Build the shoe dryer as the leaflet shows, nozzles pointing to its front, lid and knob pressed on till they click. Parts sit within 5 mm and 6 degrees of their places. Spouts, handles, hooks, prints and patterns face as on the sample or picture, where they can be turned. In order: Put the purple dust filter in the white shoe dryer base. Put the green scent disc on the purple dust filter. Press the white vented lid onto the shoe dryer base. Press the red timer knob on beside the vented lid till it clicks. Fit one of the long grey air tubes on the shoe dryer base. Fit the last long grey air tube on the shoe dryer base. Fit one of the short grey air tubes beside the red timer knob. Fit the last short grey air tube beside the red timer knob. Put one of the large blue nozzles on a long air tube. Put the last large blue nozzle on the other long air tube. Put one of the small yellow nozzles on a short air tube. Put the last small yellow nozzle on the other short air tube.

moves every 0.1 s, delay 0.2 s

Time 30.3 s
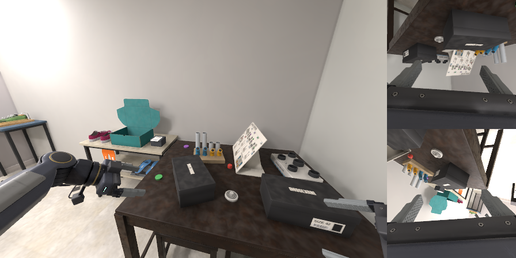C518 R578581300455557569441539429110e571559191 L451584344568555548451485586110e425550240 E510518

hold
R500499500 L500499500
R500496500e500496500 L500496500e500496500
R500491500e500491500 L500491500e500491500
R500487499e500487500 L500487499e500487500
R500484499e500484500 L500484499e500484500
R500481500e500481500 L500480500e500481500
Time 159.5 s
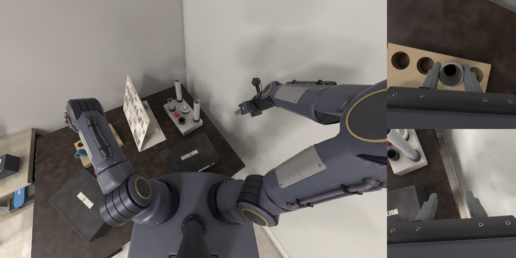C559 R561629349487591540595500530053e561527263 L327690360469591528567500574039e403590318 E500559

L501480499
L501473499
L502472499e509485501
L506466500
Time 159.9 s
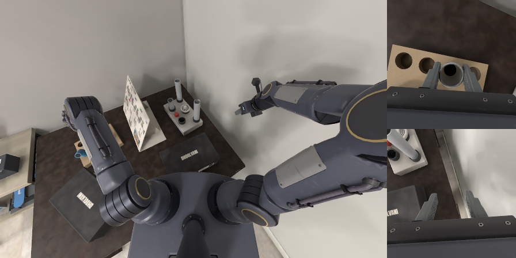C559 R561629349487591540595500530053e561527263 L327685360469591528567500574039e404587318 E500559

L513460501
L522454502500503500500
L530453504500506500500
L536454505500508500500
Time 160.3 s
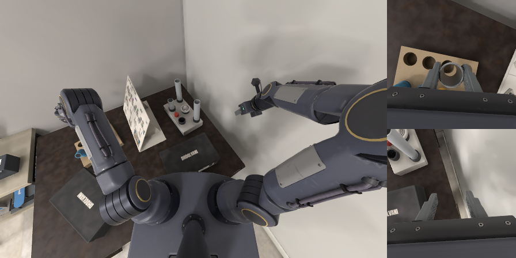C559 R561629349487591540595500530053e561527264 L331671361469591529568500574039e409578317 E500559

L541456506500508500500
L544460506500509500500e533467488
L546462506500509500500
L548464507500509500500
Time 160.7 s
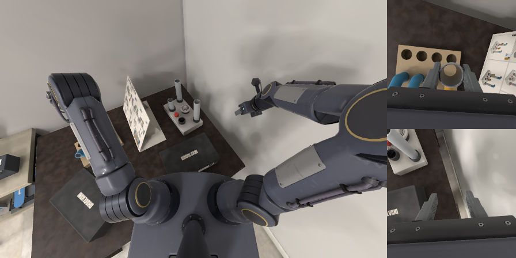C559 R561629349487591540595500530053e560527264 L346652363472590532575500566039e420561312 E500559

L548466507500509500500
L549468507500510500500
L549470507499510500500
L551471507499509500500e530483482
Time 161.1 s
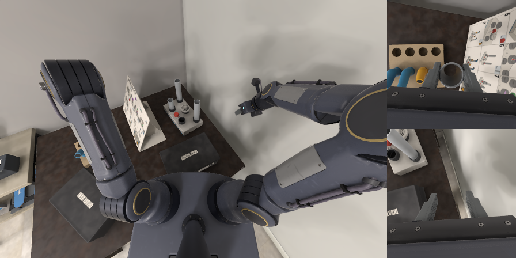C559 R561629349487591540595500530053e560527263 L366637366476590536584500555039e433547305 E500559

L552473507500510500500e529485482
L554475507500510500500
L554477508500510500500
L554479508500510499500
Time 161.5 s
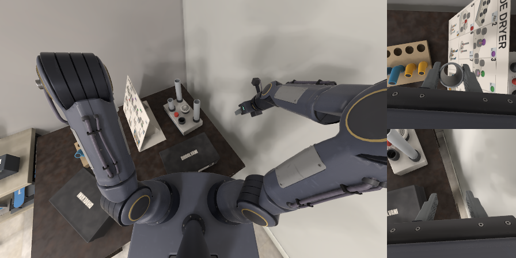C559 R561629349487591540595500530053e560527263 L387626369482590539591501542039e445539296 E500559

L554481508500511499500
L555484507500511500500e522495486
L557487507500511500500e523497488
L559490508500511500500e522498490
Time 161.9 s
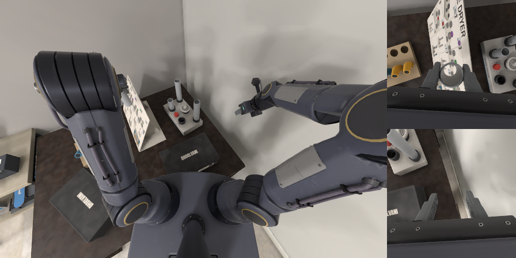C559 R561629349487591540595500530053e560527264 L410617373488590541596500528039e454535288 E500559

L558494508500511500500e519499493
L557499507500511500500e518501496
L557503507500512499500e517503498
L556510507500512499500
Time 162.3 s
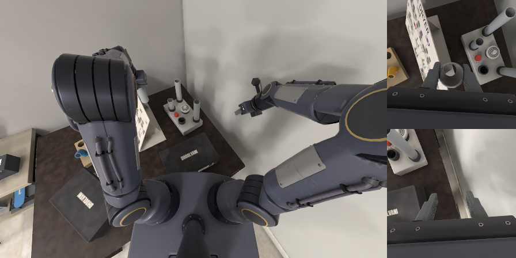C559 R561629349487591540595500530053e560527264 L435614376494591542599501512039e464534284 E500559

L555517507500512500500
L551525507500511500500
L545532506501510500500
L538539505501509499500
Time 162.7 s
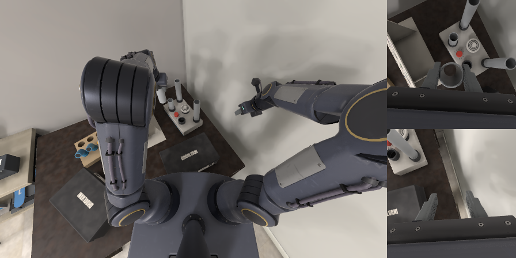C559 R561629349487591540595500530053e560527264 L458620380501591542600501495039e471536284 E500559

L532545503500508499500e511516521
L524550502500507500500
L519554502500506500500
L512553501
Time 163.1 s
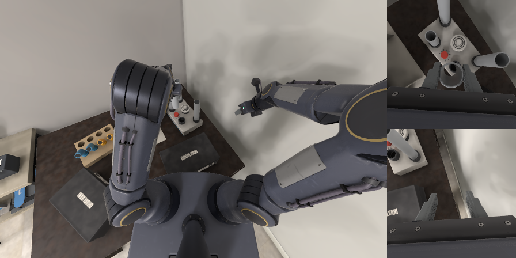C559 R561629349487591540595500530053e560527264 L474637382507591541598500483039e476541290 E500559

L506550500
L503540499
L501527499
L500513499
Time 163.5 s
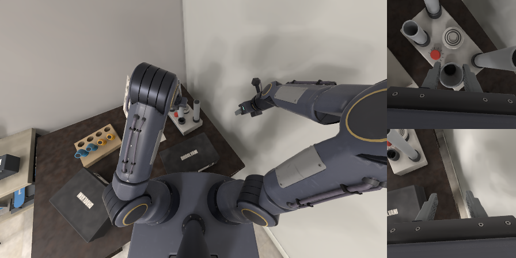C559 R561629349487591540595500530053e560527263 L479660383509591541598500479039e477550302 E500559

hold
L499499498500501500500
L499499499
hold
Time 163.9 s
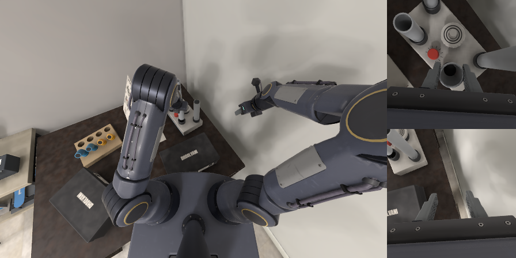C559 R561629349487591540595500530053e560527263 L479665383509591541598500479039e476553306 E500559

L499500499
L499505498
L499510497
L499512497499500500500
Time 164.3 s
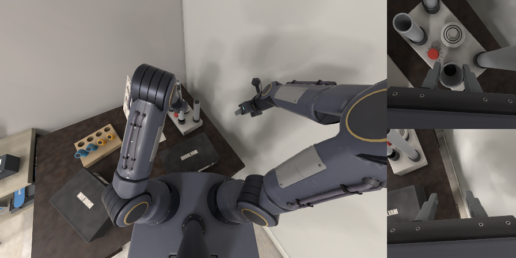C559 R561629349487591540595500530053e560527263 L479665383509591541598500478039e476553306 E500559

L499511499
L500511499
L499512499
L499515500
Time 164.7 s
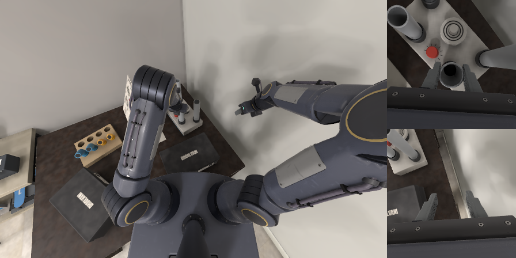C559 R561629349487591540595500530053e560527263 L479670382509591540598500478039e475555309 E500559

L499516500
L499516500
L500514500
L500512500
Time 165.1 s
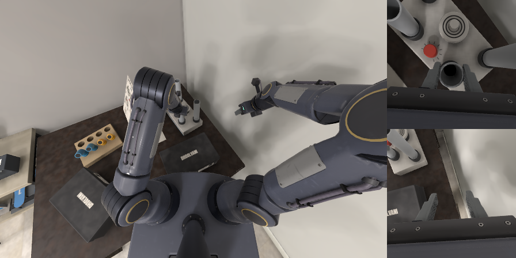C559 R561629349487591540595500530053e560527264 L479676382509591540598500478040e474559313 E500559

hold
hold
L499506500
L499501500500500500513
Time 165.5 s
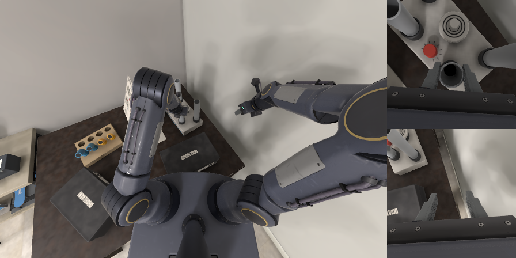C559 R561629349487591540595500530053e560527265 L479677383509591541598500478039e473559314 E500559

L499500500
L500499500500500500500
hold
hold
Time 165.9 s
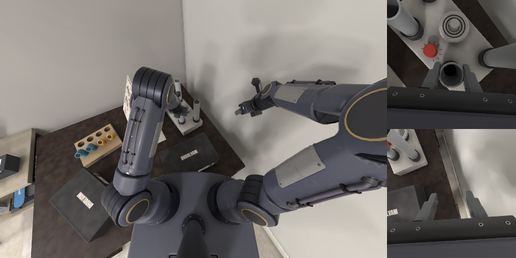C559 R561629349487591540595500530053e560527264 L479676382509591541598500478039e473559313 E500559

hold
hold
hold
L499498499
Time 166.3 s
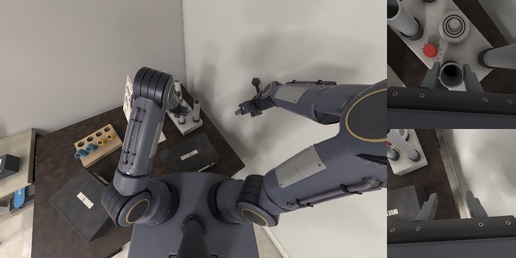C559 R561629349487591540595500530053e560527264 L479676382509591540598500478049e473559313 E500559

L499489497
L498479494e506487486
L498468493
L498461493500500500493
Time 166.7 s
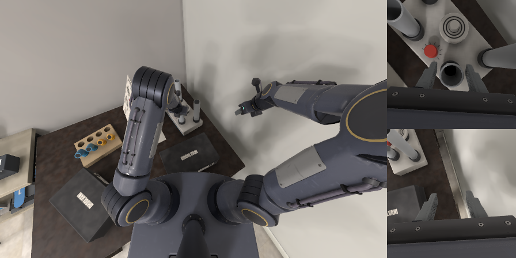C559 R561629349487591540595500530053e560527263 L479674382509591541598500478052e473558312 E500559

L495455493
L491450494
L484449492499498500500
L476451489499496500500
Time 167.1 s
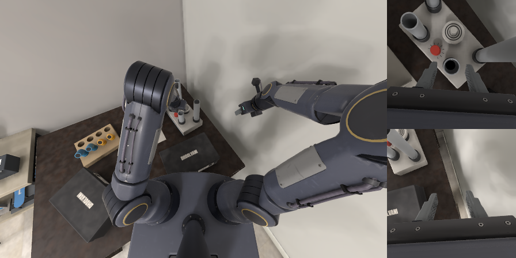C559 R561629349487591540595500530053e560527263 L477656379509591541598500478047e475549302 E500559

L466457485499494500500
L459465483499492500500e488483476
L453474481498491500500e487486480
L450480480498490500500e483488484
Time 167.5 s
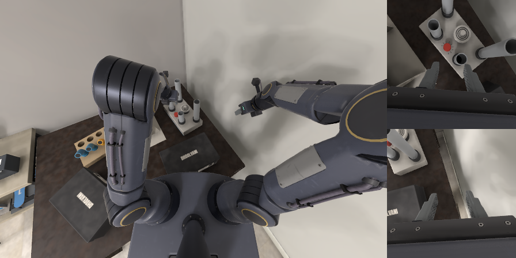C559 R561629349487591540595500530053e560527264 L466637374507591540599499484045e471538289 E500559

L447488479498490500500e480490488
L447493479499490500500e480493492
L446498479499490500500e480495495
L447502479499490500500e479497498
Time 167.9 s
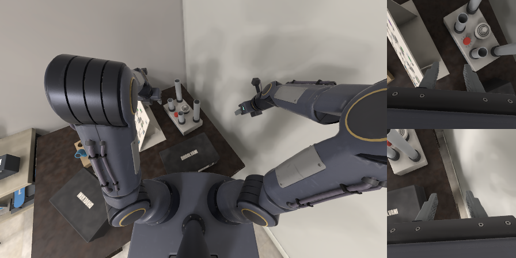C559 R561629349487591540595500530053e560527264 L445630366502592539600499499045e464533282 E500559

L446506479498491500500e479498501
L446508480499491500500
L446510480499490500500
L448512480499490501500
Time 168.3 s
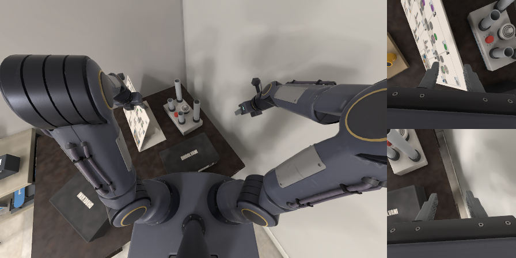C559 R561629349487591540595500530053e560527264 L422631358497593537599498512045e455531280 E500559

L448514480499490501500
L449515481500491501500
L449516481500491500500
L449518480500491500500e475510514
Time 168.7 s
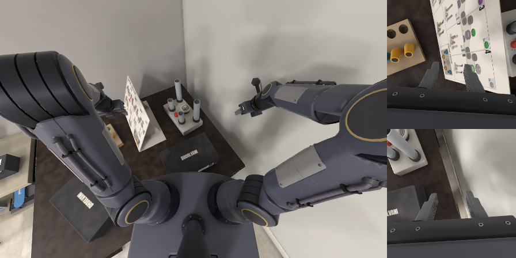C559 R561629349487591540595500530053e560527264 L400637350491593535596499527045e444532282 E500559

L450520481500491501500
L451521481500490501500
L451522482500490500500
L451524481500490500500
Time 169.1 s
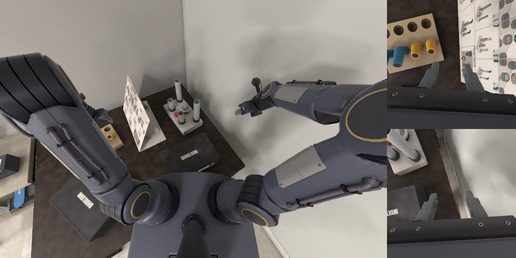C559 R561629349487591540595500530053e560527264 L379645342487593533592499539045e433536288 E500559

L452525482500491501500
L453526483501491501500
L454528483501491501500e468527514
L456531484501491501500
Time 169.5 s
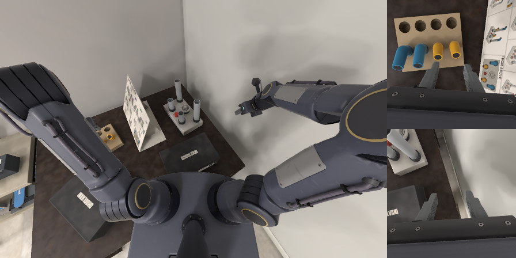C559 R561629349487591540595500530053e561527264 L358656335482593531586500551045e420543293 E500559

L459533486501490501500
L464533488501491501500
L474529491500494501500
L487521496
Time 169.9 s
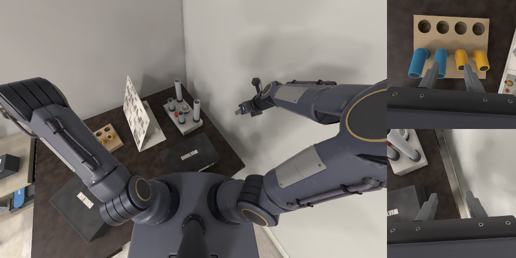C559 R561629349487591540595500530053e561527264 L340669330477593529578499563045e406555299 E500559

L496510499
hold
hold
hold
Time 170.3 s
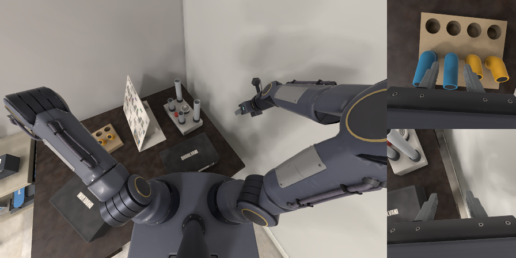C559 R561629349487591540595500530053e561527264 L334678328476593528576500565045e399564301 E500559

hold
L499507502501499500500
L498515504
L497523505
L495525506
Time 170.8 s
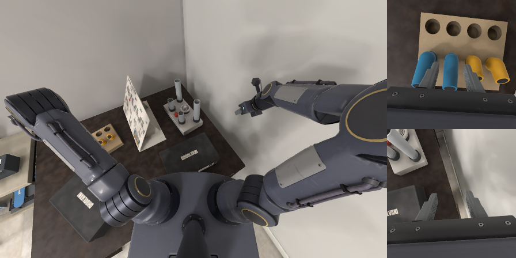C559 R561629349487591540595500530053e560527264 L334680329476593529575499566045e398565301 E500559

L496524506
L496521504
L497515503
L498510502e499511506
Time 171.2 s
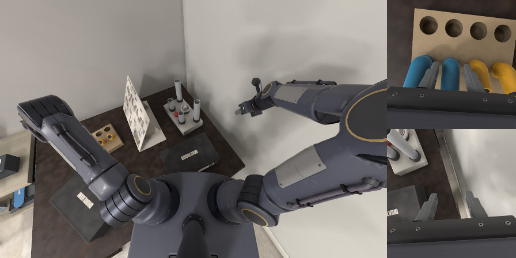C559 R561629349487591540595500530053e561527264 L332690332476593529575499566045e394573303 E500559

L500505501
L501501500
hold
L501498499500500500460
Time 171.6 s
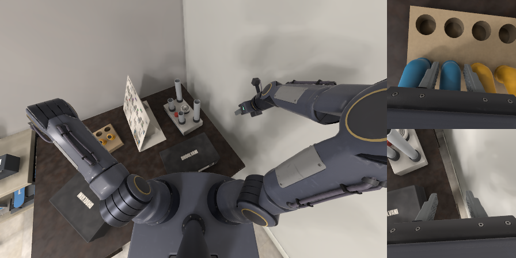C559 R561629349487591540595500530053e561527264 L331695333476593529575499566045e393578305 E500559

L501499499500500500460
L501499499500500500460
hold
L500498499500500500464
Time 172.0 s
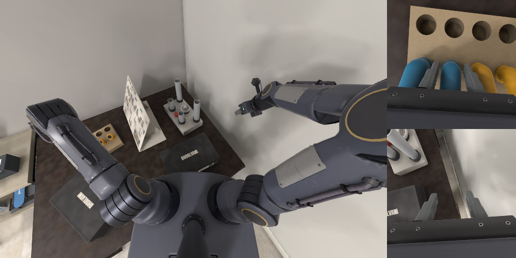C559 R561629349487591540595500530053e561527264 L331695333476593529575499566043e393578305 E500559

hold
L501499500
hold
hold
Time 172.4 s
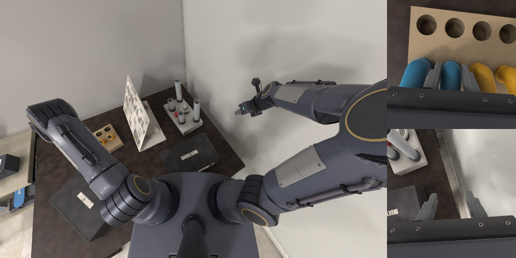C559 R561629349487591540595500530053e561527264 L331695332476593529575499566035e393579305 E500559

hold
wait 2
L501490499
L501481499
L501475499
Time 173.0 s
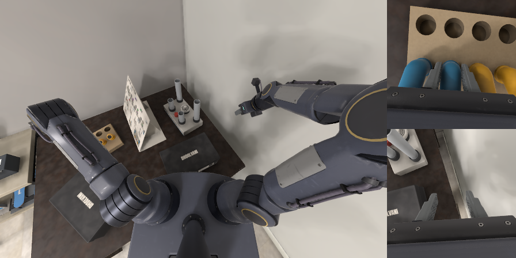C559 R561629349487591540595500530053e561527264 L331694333476593529575499566035e393579305 E500559

L502473499
L504466500
L509460501
L517455504500503500500
